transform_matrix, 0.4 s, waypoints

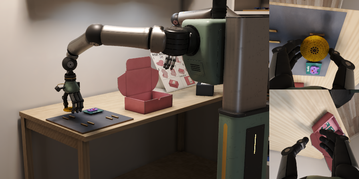R 663 -200 220, -7 33 -94, -87 44 22, 30, tips 0 -25 145, 23 23 147, 0 23 146, -23 23 147. L 624 464 64, 0 0 -100, 98 19 0, 80, tips 0 51 145, 23 -42 147, 0 -47 147, -23 -43 147. Base. Camera -1130 1235 563, 81 -54 -21, -55 -83 -1
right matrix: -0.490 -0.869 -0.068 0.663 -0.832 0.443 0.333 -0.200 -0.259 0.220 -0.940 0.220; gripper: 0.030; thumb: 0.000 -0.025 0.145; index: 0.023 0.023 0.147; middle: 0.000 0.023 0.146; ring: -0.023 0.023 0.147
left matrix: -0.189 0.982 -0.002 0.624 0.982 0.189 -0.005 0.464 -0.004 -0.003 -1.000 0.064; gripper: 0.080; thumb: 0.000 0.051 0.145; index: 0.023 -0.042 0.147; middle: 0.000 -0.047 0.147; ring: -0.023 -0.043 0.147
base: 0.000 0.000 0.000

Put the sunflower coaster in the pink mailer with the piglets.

right thumb: 0.000 -0.025 0.146; index: 0.023 0.023 0.146; ring: -0.023 0.023 0.146
left matrix: -0.189 0.982 -0.001 0.624 0.982 0.189 -0.005 0.464 -0.005 -0.002 -1.000 0.092; gripper: 0.065; thumb: 0.000 0.042 0.145; index: 0.023 -0.038 0.147; middle: 0.000 -0.041 0.147; ring: -0.023 -0.039 0.147
